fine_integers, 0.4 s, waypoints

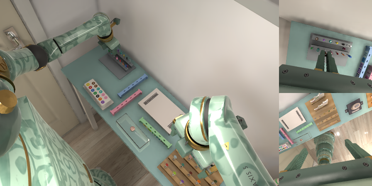R 398 -107 367, 0 0 -100, 0 -100 0, 110. L 459 513 76, 20 4 -98, 24 -97 1, 7. Base. Camera 211 -182 932, 25 43 -87, 88 -48 1
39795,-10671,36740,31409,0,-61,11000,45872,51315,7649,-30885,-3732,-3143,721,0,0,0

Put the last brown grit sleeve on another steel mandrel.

39757,-10671,36754,31414,0,-61,11000,46087,51408,7499,-30854,-3735,-3198,462,-8,-3,0
